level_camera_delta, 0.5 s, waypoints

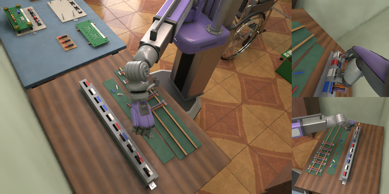R 30 671 319, -19 97 -17, 44 -7 -89, 3, tips 18 31 104, 18 65 105, 7 33 70, -8 29 64, -17 31 57. Base. Camera 1593, 6 81 58, 100 -7 0

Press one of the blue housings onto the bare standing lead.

R437491510491489514497t501509496i502491496m500500500r500500499l501500500 B500500500
